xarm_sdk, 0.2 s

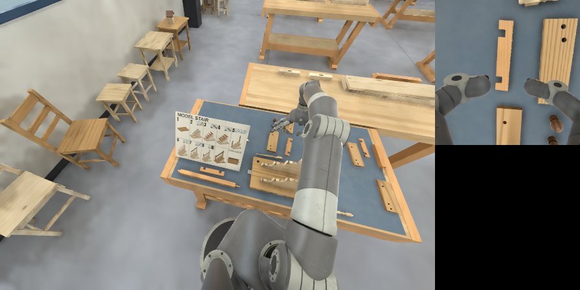R 726 179 118, -19 -19 -96, -29 95 -12, 39, tips 0 -32 158, 30 125 157, 0 30 160, -30 125 157. Base. Camera -5 200 869, 42 33 -84, 62 -78 0
arm.set_servo_cartesian([725.9, 179.1, 117.7, -172.6, -13.6, -164.7])
arm.set_gripper_position(220)
arm.move_thumb(0.0, -32.3, 157.8)
arm.move_index(30.3, 124.7, 156.7)
arm.move_middle(0.0, 30.4, 159.6)
arm.move_ring(-30.3, 124.8, 156.7)
base.move(0.0, 0.0, 0.0)

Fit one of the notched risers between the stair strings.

arm.set_servo_cartesian([726.7, 178.4, 112.6, -172.2, -13.4, -164.3])
arm.set_gripper_position(219)
arm.move_index(30.3, 125.3, 157.0)
arm.move_middle(0.0, 30.6, 159.7)
base.move(0.1, 0.0, 0.0)
